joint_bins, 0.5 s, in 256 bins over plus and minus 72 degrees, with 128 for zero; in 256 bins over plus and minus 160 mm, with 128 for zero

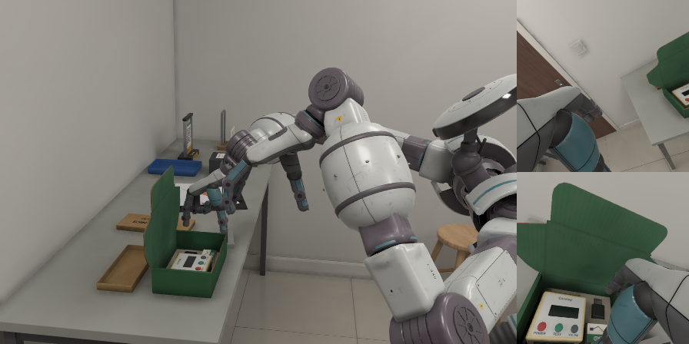R joints 136 27 -94 93 -114 83 -91, 861 2 149, -2 12 -99, 94 -33 -6, 72, tips 21 -4 154, 21 121 155, 9 55 89. L joints 116 61 -32 115 70 -116 46, 648 380 379, 1 1 -100, -98 -18 -1, 119, tips 22 14 152, 30 -130 154, 6 -130 154. Torso joints 281. Base. Camera 554 1343 764, 11 -94 -32, -99 -13 3

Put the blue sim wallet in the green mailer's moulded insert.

127 144 126 148 117 146 185 155 128 128 128 128 128 128 128 128 129 128 128 128 128 128 128 128 255 128 128 128 128 128 128 128 128 128 129 128 128 128
